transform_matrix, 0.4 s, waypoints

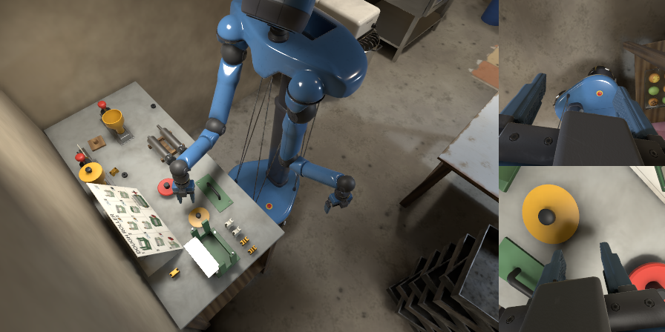R 589 50 93, 13 17 -98, 80 -60 0, 49. L 35 524 55, -1 9 -100, 94 -34 -4, 94. Base. Camera 728 675 1380, -33 -39 -86, -78 63 1
right matrix: 0.582 0.803 0.129 0.589 0.784 -0.596 0.170 0.050 0.214 0.002 -0.977 0.093; gripper: 0.049
left matrix: 0.345 0.939 -0.013 0.035 0.936 -0.342 0.087 0.524 0.078 -0.042 -0.996 0.055; gripper: 0.094
base: 0.000 0.000 0.000

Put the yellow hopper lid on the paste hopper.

right matrix: 0.447 0.890 0.089 0.584 0.871 -0.456 0.182 0.123 0.202 -0.004 -0.979 0.074
left matrix: 0.345 0.939 -0.012 0.035 0.936 -0.342 0.087 0.524 0.078 -0.042 -0.996 0.055
